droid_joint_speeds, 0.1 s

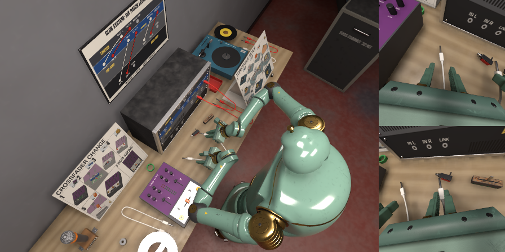R joints 73 42 -95 124 45 -84 104, 480 -113 69, 66 18 -73, 25 -97 -1, 13. L joints 58 15 -84 114 63 -138 147, 445 33 64, 67 13 -73, 19 -98 0, 36. Torso joints 353. Base. Camera 259 434 1298, 25 -39 -89, -84 -54 0

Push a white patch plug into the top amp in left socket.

[0.00, 0.00, 0.00, 0.01, 0.00, -0.01, 0.01, 1.00, 0.12, 0.06, -0.17, -0.31, -0.40, 0.73, -0.41, 0.68, 0.000, 0.000, 0.000, 0.00]
